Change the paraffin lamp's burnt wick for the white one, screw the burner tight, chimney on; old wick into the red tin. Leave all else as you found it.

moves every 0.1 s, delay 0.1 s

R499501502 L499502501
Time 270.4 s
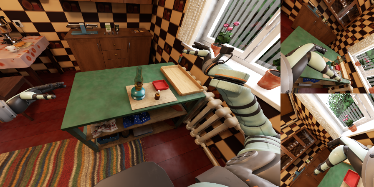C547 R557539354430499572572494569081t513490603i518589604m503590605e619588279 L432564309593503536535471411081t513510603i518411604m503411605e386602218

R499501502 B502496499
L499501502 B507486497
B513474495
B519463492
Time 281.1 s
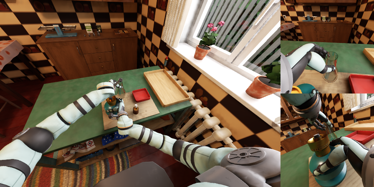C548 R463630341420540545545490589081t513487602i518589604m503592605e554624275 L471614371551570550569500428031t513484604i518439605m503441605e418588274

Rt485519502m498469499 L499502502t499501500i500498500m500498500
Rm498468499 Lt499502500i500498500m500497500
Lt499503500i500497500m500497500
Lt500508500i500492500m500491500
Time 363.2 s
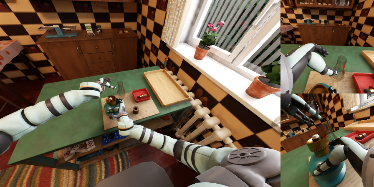C547 R464630340420540545545490589081t514487602i518589604m503590605e555625275 L462602361555567550566502425056t513495605i518426606m504426605e400576270

Rt487537503 L499502503501498498500
hold
hold
L502506506
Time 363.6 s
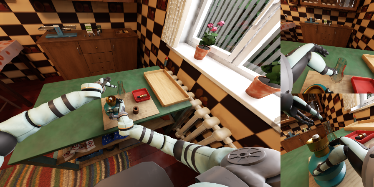C547 R464630340420540545545490589081t514487602i518589604m503590605e555625275 L462602362556564553569500428056t513495605i518426606m504426605e401578269

L507511511e513501509
L511515514e518502511
L512517516
L512518516
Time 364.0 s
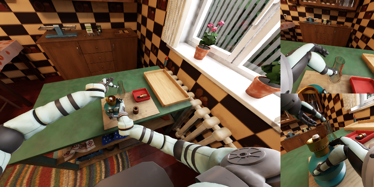C547 R464630340420540545545490589081t514487602i518589604m503590605e555625275 L467607366556564553569500428056t513495605i518426606m504426605e407579273

L512517515t500499500i500502500m500503500
L510514512t500497500i500504500m500505500
L507511510i500504500m500505500
Rt486536503 L503507506t500497500i500504500m500505500
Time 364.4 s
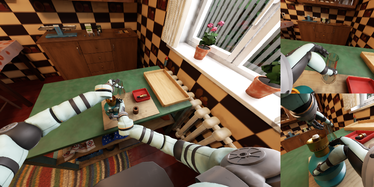C547 R464630340420540545545490589081t514487602i518589604m503590605e555625275 L471612371556564553569500428053t513494605i518428606m504429605e413581275

Lt500497500i500505500m500505500
L498502502t500497500m500505500
Lt500497500i500505500m500505500
Lt500496500i500505500m500505500
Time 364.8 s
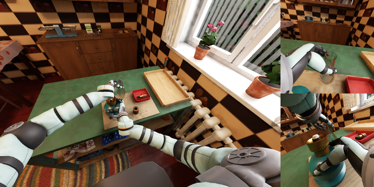C547 R464630340420540545545490589081t514487602i518589604m503590605e555625275 L473614372556564553569500428044t513491605i518434606m504435605e415582276

Lt500496500i500506500m500505500
Lt500496500i500506500m500505500
Lt500500499i500506500m499500500
Rt486535503 Li500506500m500499500
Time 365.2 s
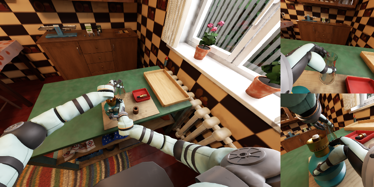C547 R464630340420540545545490589081t514487602i518589604m503590605e555625275 L473614372556564553569500428035t513488605i518440606m504439606e415582276

Lt500495499i500503499m500503499
L499500502t501487499i500505498m500505499
L499494502t502481497i500509497m500507498
L498485502t502481497i500510497
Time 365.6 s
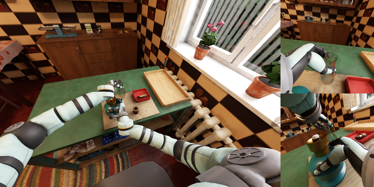C547 R464630340420540545545490589081t514487602i518589604m503590605e555625275 L473614372556564553569500428034t513488604i518442605m503440605e415582276

Rt486534503 L498476502i499511497m500507498e497486505
L498471501t501483497e496482506
L498467499e496483505
L497466497e495484503
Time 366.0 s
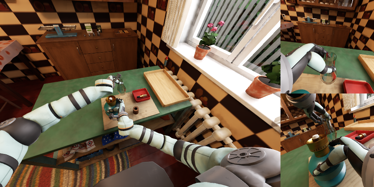C547 R464630340420540545545490589081t514487602i518589604m503590605e555625275 L472603372556564554569500428032t513486604i517443605m503440605e413576277

L494466492e492484501
L493467486e489485499
Rt486533503 L491470479500499499500e485488496
L489475472e482491493
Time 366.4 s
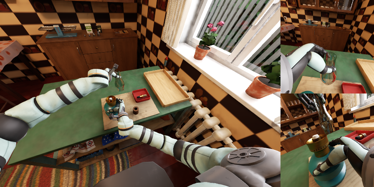C547 R464630340420540545545490589081t514487602i518589604m503590605e555625275 L471586366555563554569500428032t513486604i517443605m503441605e405569276

L486480466499499500500e480493489
L485486462499499500500e479495486
L485492462499499500500e481497486
L487497466499499500500e484499487
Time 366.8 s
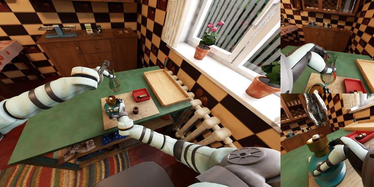C547 R464630340420540545545490589081t514486602i518589604m503590605e555625275 L466578352555563555571500429032t513486604i517443605m503441605e397567271

L490504478e491501491
L494509489e497503496
Rt485532502 L496508496
L497505500
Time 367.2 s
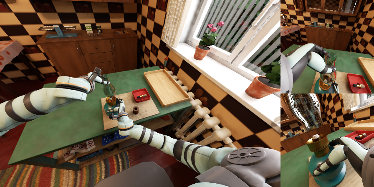C547 R464630341420540545545490589081t514487602i518589604m503590605e555625275 L462578341554564555571500430032t513486604i517443605m503441605e391568265

Lt500485497i500509498
Lt500488498i500507498m501506498
Rt486533503
Rt487534503
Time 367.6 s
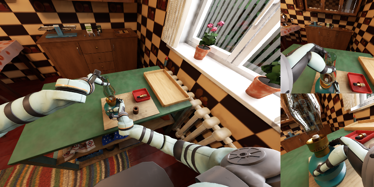C547 R464630341420540545545490589081t513486602i518589604m503590605e555625275 L462579340554564555571500430032t512486604i517443605m503441605e390569265

L498501502500499500500
Rt487535503
Rt487536503 L498504502
L498507502500500502500e506507504
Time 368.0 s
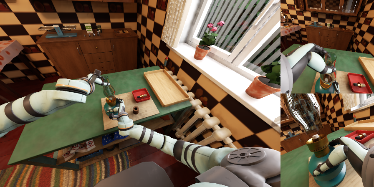C547 R464630341420540545545490589081t514486602i518589604m503590605e555625275 L462579340553564556572500431032t512486604i517443605m504441605e391569265

Rt487537502 L498512502500500503500e508515502
L498517502e508519500
Rt487538502 L498518502e507517499
L498515502e506515500
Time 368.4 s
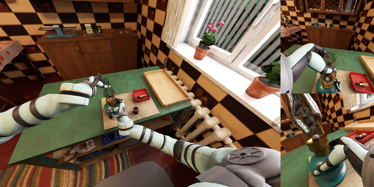C547 R464630341420540545545490589081t514487602i518589604m503591605e555625275 L462583340552565556572503431032t512486604i517443605m504441605e392574264

Rt487538502 L498509503e507512501
L498506503e507511501
L498503502e506508502
Le505505503
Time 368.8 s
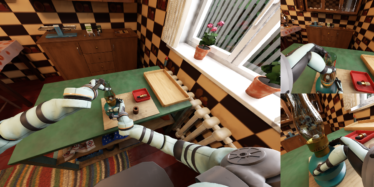C547 R464630341420540545545490589081t514487602i518589604m503591605e555625275 L462587341552565556572503431032t513486604i517443605m504441605e393580263

Lt501485498i500508498
Lt501484497i500509498m500507498
Rt486537502 Lt501487498i500507498m500506498
R498504502 Lt500494499i500504499m500503499
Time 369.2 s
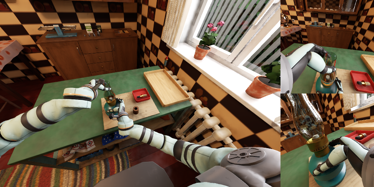C547 R464630341420540545545490589081t514487602i518589604m503591605e555625275 L462587340552565556572503431032t513486604i518443605m504441605e394580262

R498497502 Lt499500500i499500500m501500500
R501489500e508499500 Lt499501500i500499500m500499500
R507483497e512500499 Lt500501500i500498500m500498500
R516482491t493530501m500475497e520502493 Lt500502500i500498500m500498500
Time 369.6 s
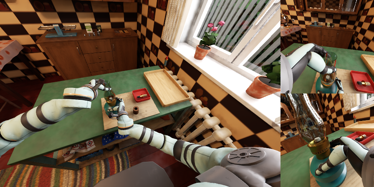C548 R465625339420540544545490589073t507497605i518589604m503577606e556624275 L462587340552565556572502431035t513488604i518441605m504439605e394580262

R528485486t496517499m500489497e530503486 Lt500503500i500497500m500497500
R534484482t503493501m500518503e537502482 L496498498t500507500i500489500m500490500
R536483479t509474500m501528503e539500480 L492492493t500511500i500484500m500485500
R535484479t509472498m501526501e538498481 L487487488t500515500i500482500m500482500
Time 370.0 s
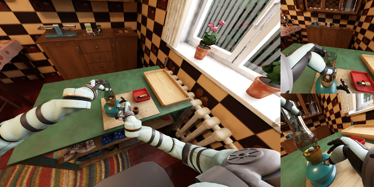C548 R475619333420541544545490589044t503519606i518589604m502562604e565625270 L462587339552565556572502431043t513491604i518437605m504435605e393580261

R531486482t507480497m501515499e536497482 L483483485t500515499i500484500m500482500
R524489487t504489498e530496485 L480481482t500511498i500489499m500487499
R517493491e524495488 L476478478i500493499
R510496494e517496492 L474478475i500496499m500497500
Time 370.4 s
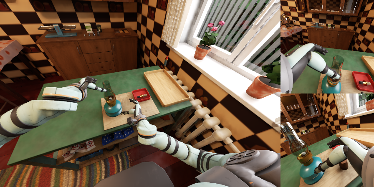C548 R489612326420541544545490589081t512492604i518589604m503588606e577625263 L455579333552565556572503431081t513508604i518415605m504413606e387576257

L473480474
L476484478
L482488485
L489494492
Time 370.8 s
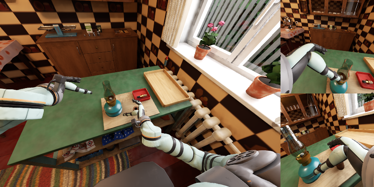C548 R492611324420540544545490589081t513489603i518589604m503589606e580624262 L445570322552565556572503431081t513511603i518411604m504410605e377568246

hold
hold
L498501501
hold
R499500500
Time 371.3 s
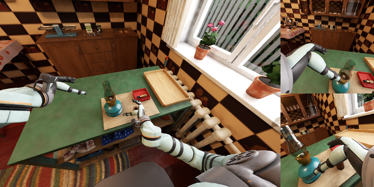C548 R492611324420540545545490589081t513489603i518589604m503589606e580624262 L443568319552565556572503431081t513511603i518411604m504410605e375566243

hold
L497501500
hold
hold
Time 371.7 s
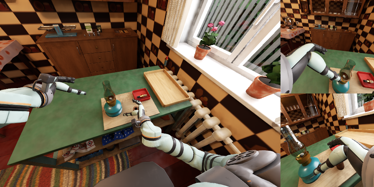C548 R492611324420540545545490589081t513489603i518589604m503589606e580624262 L443568319552565556572502431081t513511603i518411604m504410605e375566242

hold
hold
hold
hold
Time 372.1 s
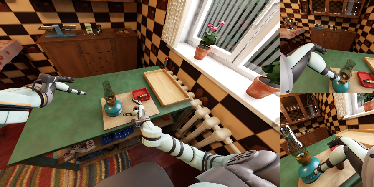C548 R492611324420540545545490589081t513489603i518589604m503589606e580624262 L443568319552565556572502431081t513511603i518411604m504410605e375566242

hold
hold
hold
hold
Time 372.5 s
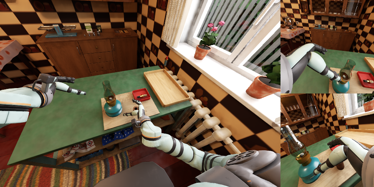C548 R492611324420540545545490589081t513489603i518589604m503589606e580624262 L443568319552565556572502431081t513511603i518411604m504410605e375566242

done
